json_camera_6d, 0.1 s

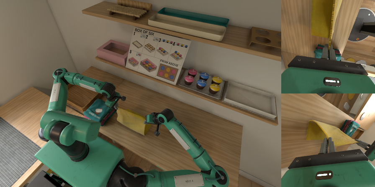R 38 198 956, -50 33 80, -87 -22 -44, 5. L -177 102 1036, 11 60 79, -47 73 -49, 3. Base. Camera 1091, 0 -66 -75
{"right": {"position": [0.038, 0.198, 0.956], "rotation": [-0.030, 0.917, -0.399, -0.868, -0.221, -0.444], "gripper": 0.005}, "left": {"position": [-0.177, 0.102, 1.036], "rotation": [0.874, 0.317, -0.369, -0.473, 0.731, -0.492], "gripper": 0.003}, "base": [0.000, 0.000, 0.000]}

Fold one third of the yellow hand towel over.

{"right": {"position": [0.028, 0.227, 0.961], "rotation": [-0.026, 0.890, -0.455, -0.859, -0.253, -0.445], "gripper": 0.007}, "left": {"position": [-0.187, 0.131, 1.040], "rotation": [0.874, 0.318, -0.367, -0.479, 0.688, -0.546], "gripper": 0.003}, "base": [0.000, 0.000, 0.000]}
